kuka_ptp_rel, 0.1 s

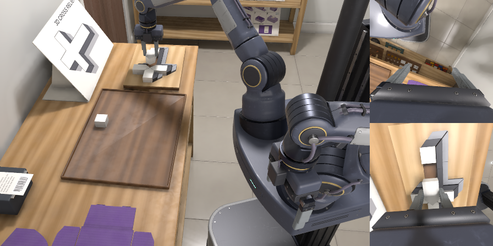R joints 60 35 8 67 -18 63 -118, 344 -663 88, 0 0 -100, -94 35 0, 38. L joints -34 -26 -17 120 -27 92 20, 230 278 296, 0 0 -100, 0 100 0, 110. Torso joints 463. Base. Camera 534 646 930, -18 -70 -69, -97 26 -1

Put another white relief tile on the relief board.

R: PTP_REL {A1 0.01, A2 0.09, A3 -0.01, A4 0.01, A5 -0.01, A6 -0.10, A7 0.01}
R: GRIP(28.3)
